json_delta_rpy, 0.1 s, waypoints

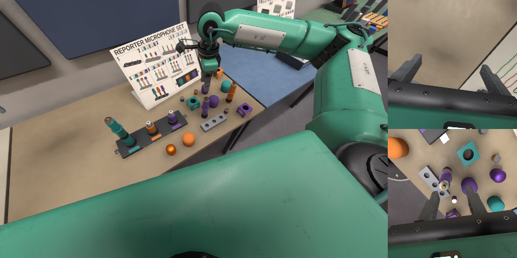R 518 -193 198, -1 0 -100, 99 -14 -1, 50. L 448 460 298, -1 0 -100, -60 80 1, 110. Base. Camera 119 -19 567, 48 -15 -86, -30 -95 0

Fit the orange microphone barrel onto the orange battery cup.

{"right": {"position": {"x": 17.8, "y": -68.8, "z": -8.8}, "rotation": {"roll": -0.2, "pitch": -0.3, "yaw": 18.9}}, "left": {"position": {"x": 0.3, "y": -0.5, "z": 0.1}, "rotation": {"roll": -0.4, "pitch": -0.3, "yaw": -0.3}}, "base": {"forward": 0.2, "left": -0.1, "turn_left": 0.0}}
